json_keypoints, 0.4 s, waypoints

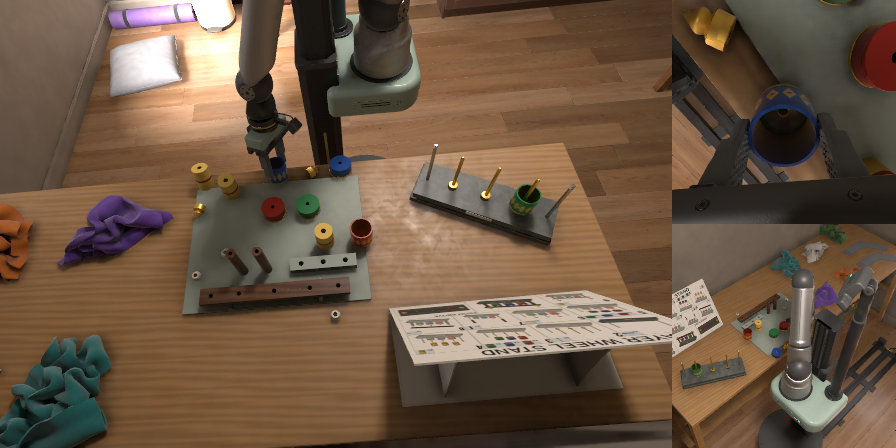R -253 -261 52, 0 -22 -98, -46 -87 19, 51. Base. Camera -83 -857 833, -3 47 -88, 100 -6 -6
{"arm": {"points": [-253.3, -235.2, 168.9, -237.0, -230.4, 45.0, -269.6, -291.7, 58.5]}, "base": [0.0, 0.0, 0.000]}

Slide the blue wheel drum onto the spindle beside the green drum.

{"arm": {"points": [-213.2, -257.2, 226.8, -199.1, -254.5, 104.0, -226.3, -305.9, 114.0]}, "base": [-0.2, 0.0, 0.000]}
